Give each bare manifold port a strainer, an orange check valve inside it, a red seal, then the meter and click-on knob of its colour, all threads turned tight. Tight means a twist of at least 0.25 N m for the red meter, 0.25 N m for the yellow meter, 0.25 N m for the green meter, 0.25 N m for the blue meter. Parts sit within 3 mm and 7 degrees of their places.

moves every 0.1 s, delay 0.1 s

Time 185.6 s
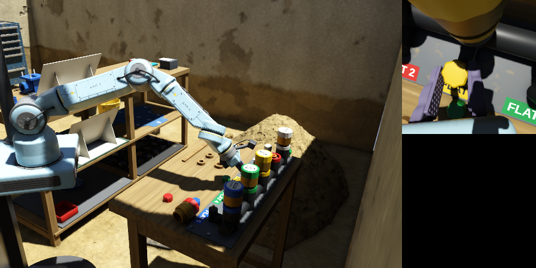C524 R544654501564577496495499400030e447573535

R500496500499500500509
hold
hold
R500500500
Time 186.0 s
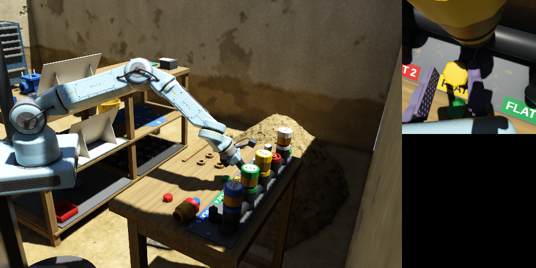C524 R544653501564577495495498400040e447573535

R499492499
R497484498
R487491502501499500500
R476505507
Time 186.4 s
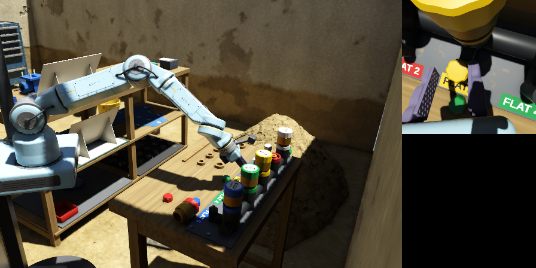C524 R542648501564577495495498400040e446570535

R468517511501499500500e491484508
R464523512501498499500e492492514
R471523509
R482518506500499500500
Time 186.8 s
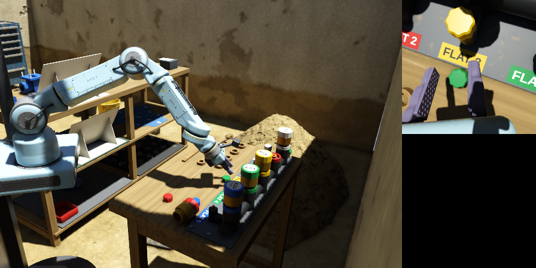C524 R529656506564577498497500400040e443564539

R492509503
hold
hold
R500501500
hold
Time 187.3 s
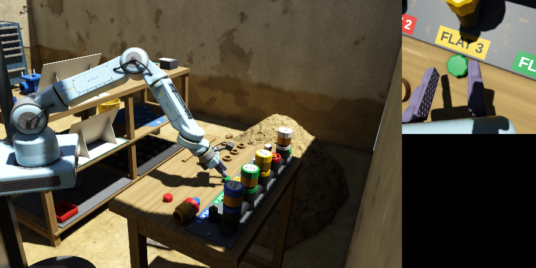C524 R525659507564577498498500400040e442565543

R501502500
R503510501
R505518501501499500500
R505517501
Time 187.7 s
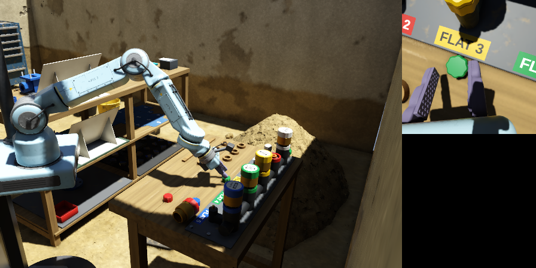C524 R526661507564577498498500400040e443567543

R503510500
R501504502
R500502502
hold
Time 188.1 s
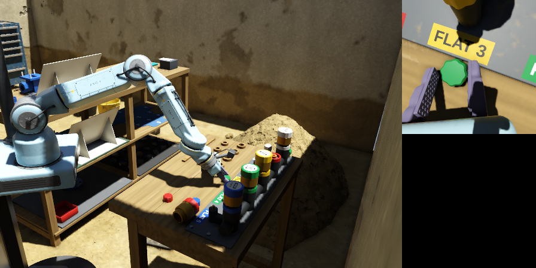C524 R527666508564577500499501400040e445571542

hold
R500499500500500500483
hold
hold
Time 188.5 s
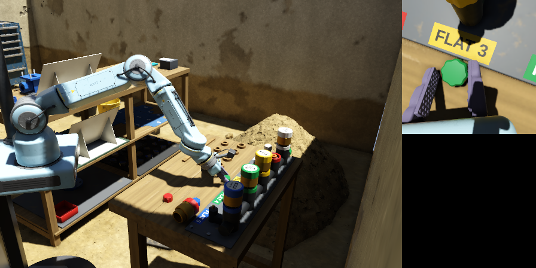C524 R527666508564577500499501400036e445571542

hold
hold
hold
hold
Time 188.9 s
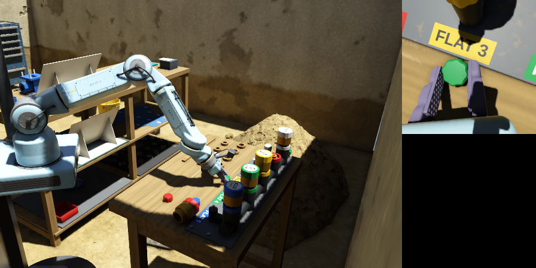C524 R527666508564577500499501400031e445571542

hold
hold
hold
R500500501
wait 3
R500488500
R500477497
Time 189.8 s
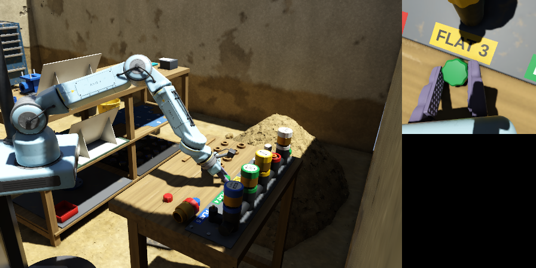C524 R527666508564577500499501400031e445571543

R498473485500501500500
R495477472500502500500
R494479462500502500500
R494480455
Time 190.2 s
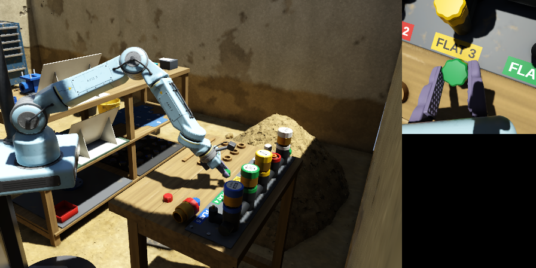C524 R526656502564577499497501400031e442563538

R494484452500501500500
R495487454500502500500
R498492463
R501496474500501500500
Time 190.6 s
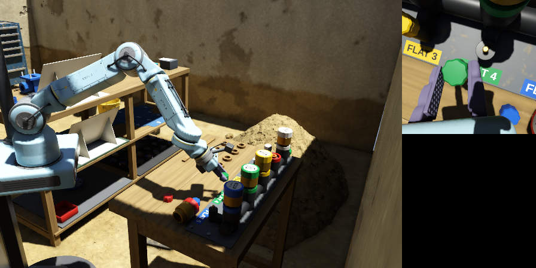C524 R523649483564576497495500400031e442558526

R501499486
R500500496500501500500
R500500500
hold
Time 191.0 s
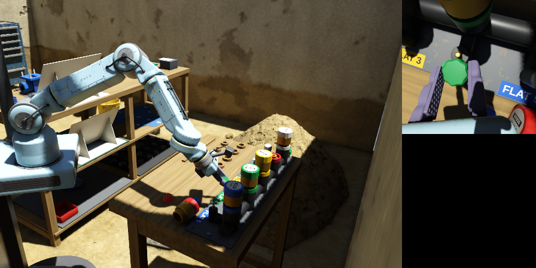C524 R523648476564577496494501400031e443558522

R502500500
R510502501
R517505501499500501500
R514507501
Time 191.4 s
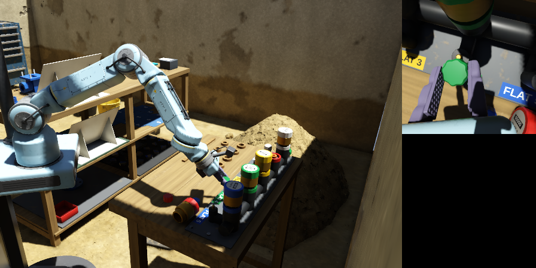C524 R524648476564577496493501400031e443559521

R507506500
R502505500
R500506500
R500507500
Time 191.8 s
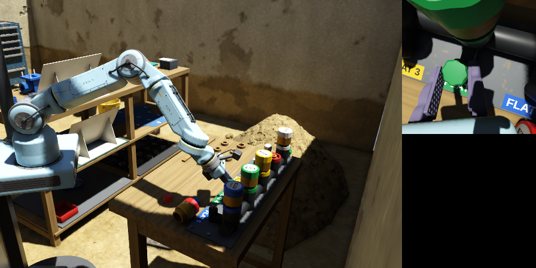C524 R528651475564577496493500400031e445563521

R500509500
R501510501
R500510501
R500515501
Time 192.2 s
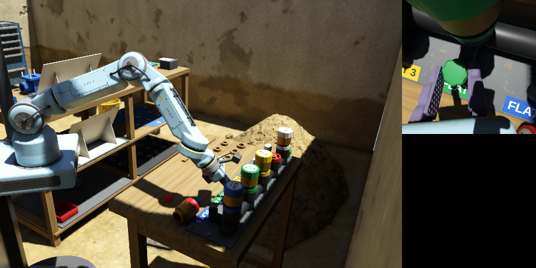C524 R528653475564577496493500400031e446565521

R500519501
R501519501
hold
hold
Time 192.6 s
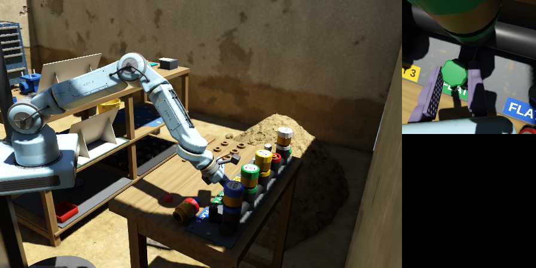C524 R528654475566575496493501400031e446566520

R500507501
R500498501
R500496501
hold
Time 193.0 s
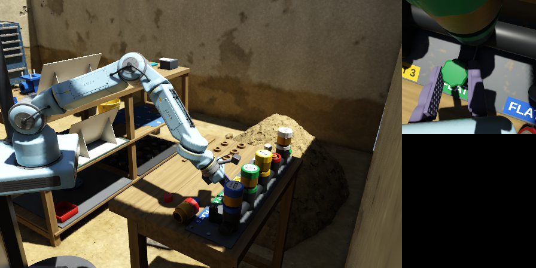C524 R528654475564577496493501400031e446565520

hold
R501496501500500499510
R501496501500500499509
hold
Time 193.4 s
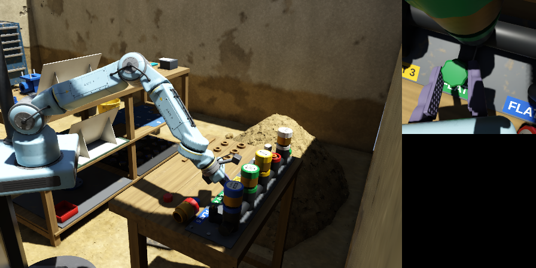C524 R528654475564577496493500400031e446565520

hold
R499494500500499500500
R499485499
R491481497500503500500
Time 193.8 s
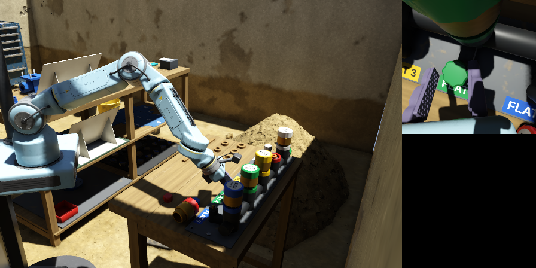C524 R528653475564577496494500400040e446564520

R476486496500509499500
R463494496499513499500
R453499495499514499500e486483526
R450504495500514498500e489491530
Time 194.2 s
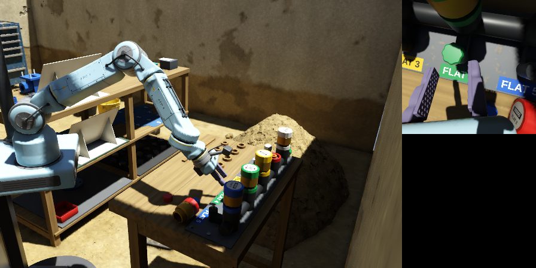C524 R519647474564576488483500402040e441556525

R450507495500514497500
R458510494499513497500
R469511495499514497500
R481509496499511498500
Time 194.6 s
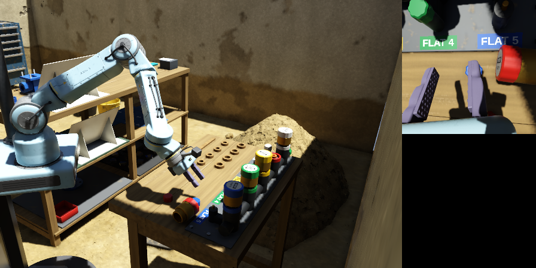C524 R498649473563573475463500407040e438554537

hold
hold
hold
hold
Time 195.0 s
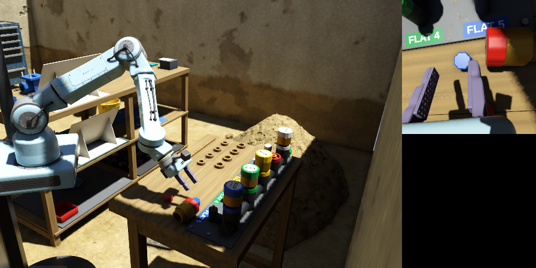C524 R493651472562572468454500411040e438557542

R503513499
R507526497
R509531495
R508528495
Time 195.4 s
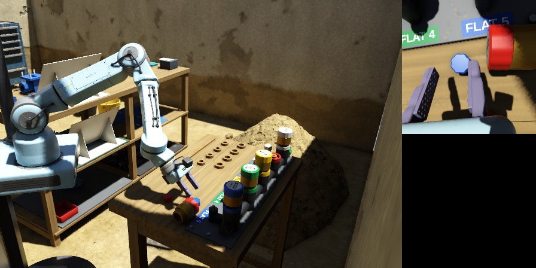C524 R495658471562572468454500411040e441562542

R506521497
R504513499
R502505501
R501501502
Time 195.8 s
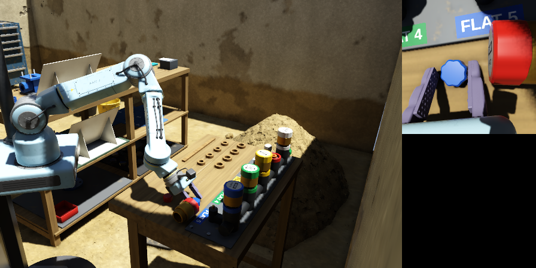C524 R497666470562572468454500411040e445571541

hold
R500500501
R500500501500500500482
hold
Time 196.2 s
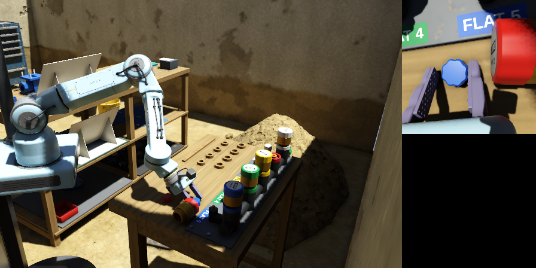C524 R498666471562572468454500411039e445571541

hold
hold
hold
hold
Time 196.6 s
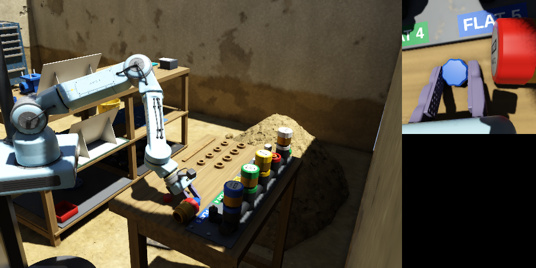C524 R498666471562572468454500411030e445571541

hold
hold
R500488499
R501475498
R504464489500498500500
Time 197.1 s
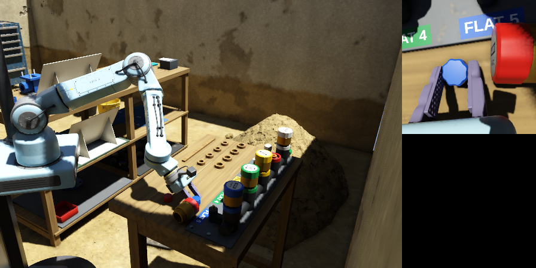C524 R498662470562572468454500411030e444570541

R509461479500496500500
R516469467501496500500
R520480461500495500500
R518492466500495500500
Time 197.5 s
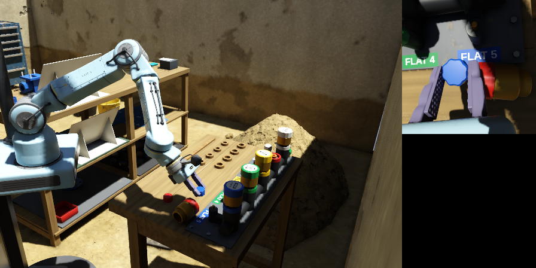C524 R502648460563572472459500409030e441557530

R513499478500495500500
R507501490
hold
hold
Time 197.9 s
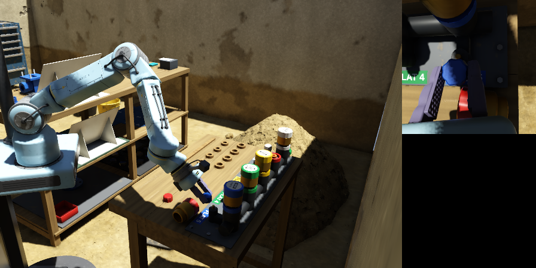C524 R507648451565572475464500407030e442557518

R500500500
hold
R505502499
R514506497501500500500
R516507496
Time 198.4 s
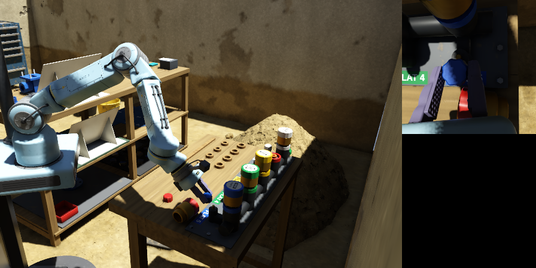C524 R507648451565572475464500407030e443558518

R510506497
R504505500
R501506500
R500507499
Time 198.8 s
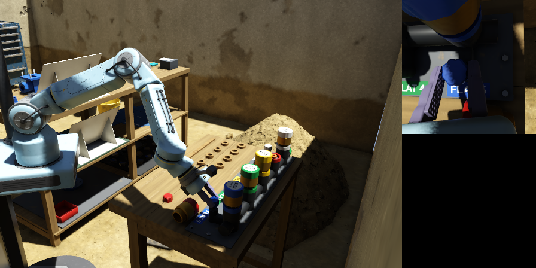C524 R512651450565572476464501407030e444561515

R500508500
R500511500
R500510500
R501513500
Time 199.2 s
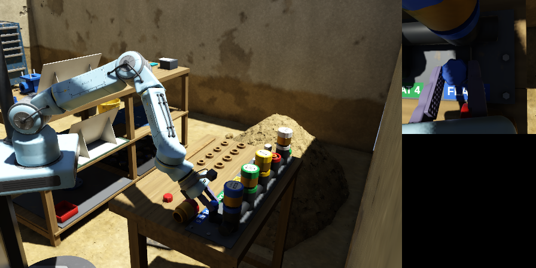C524 R512653449565572476464501407030e446564515

R501518501500500501500
R500520501
R500520501
hold
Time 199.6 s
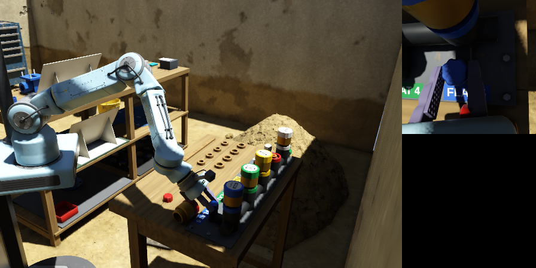C524 R512654449567570476464502407030e446565515

hold
R500508501
R500499501
R500497501
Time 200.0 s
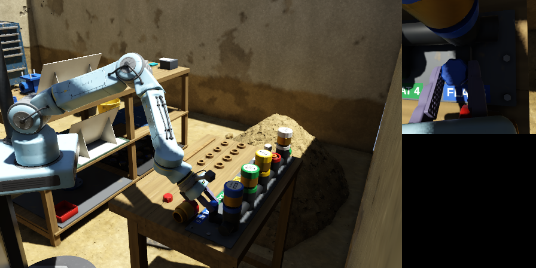C524 R512654449566571476464502407030e446565515

hold
hold
R500496501500500500510
R500496501500500500509
